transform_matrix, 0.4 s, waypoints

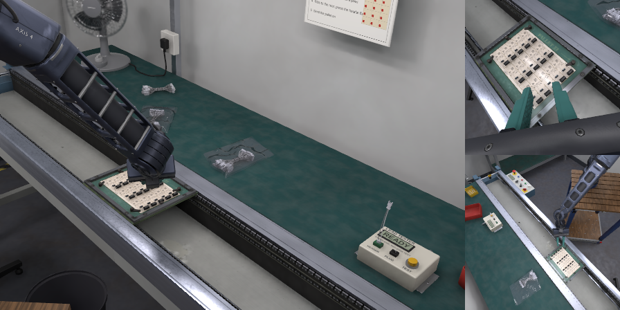R 409 676 102, -13 66 -74, 97 22 2, 30. Camera 628 -466 853, -1 86 -51, 100 3 3
matrix: -0.180 0.975 -0.134 0.409 0.718 0.223 0.659 0.676 0.672 0.022 -0.740 0.102; gripper: 0.030

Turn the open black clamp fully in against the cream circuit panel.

matrix: -0.415 0.865 -0.282 0.424 0.697 0.502 0.513 0.692 0.585 0.016 -0.811 0.070
